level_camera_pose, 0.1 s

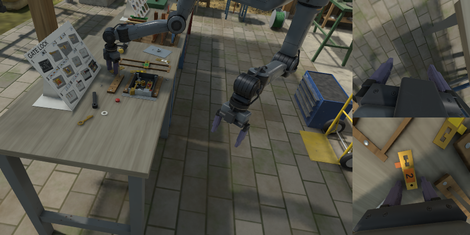R -304 749 1287, 0 100 0, 75 0 -66, 50. L 246 618 653, -12 98 -13, -74 0 67, 94. Base. Camera 761, 6 64 76, 100 -10 0
R424687572500600500575500434050 L562654413488598487426500567094 B500500500

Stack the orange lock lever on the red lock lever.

R424687571500600500575500434010
